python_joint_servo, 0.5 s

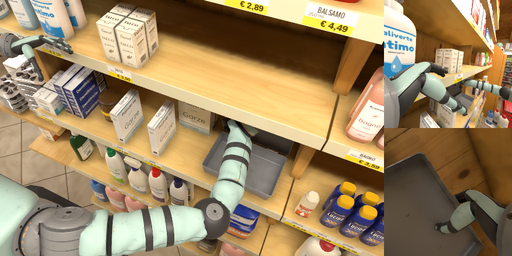R joints 53 66 -44 69 37 -31 51, 683 -479 184, 57 -21 -79, 81 -1 59, 45, tips 13 10 104, 17 68 105, 3 68 105. L joints 60 63 -21 126 -96 46 -130, 363 42 424, -20 -87 -45, -83 39 -39, 81, tips 13 10 103, 18 -89 104, 3 -89 105. Torso joints 373. Camera -47 -558 948, 56 27 -79, 44 -90 0
right.servo_j([0.917, 1.154, -0.775, 1.207, 0.643, -0.538, 0.888])
right.gripper.move(0.045)
right.move_thumb(0.013, 0.010, 0.104)
right.move_index(0.017, 0.068, 0.105)
right.move_middle(0.003, 0.068, 0.105)
left.servo_j([1.048, 1.094, -0.366, 2.207, -1.684, 0.806, -2.270])
left.gripper.move(0.081)
left.move_thumb(0.013, 0.010, 0.103)
left.move_index(0.018, -0.089, 0.104)
left.move_middle(0.003, -0.089, 0.105)
torso.move(0.373)

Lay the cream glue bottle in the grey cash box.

right.servo_j([0.933, 1.181, -0.771, 1.238, 0.673, -0.564, 0.885])
right.gripper.move(0.048)
right.move_thumb(0.013, 0.009, 0.104)
right.move_index(0.018, 0.070, 0.105)
right.move_middle(0.003, 0.070, 0.105)
left.servo_j([1.048, 1.095, -0.365, 2.208, -1.685, 0.806, -2.268])
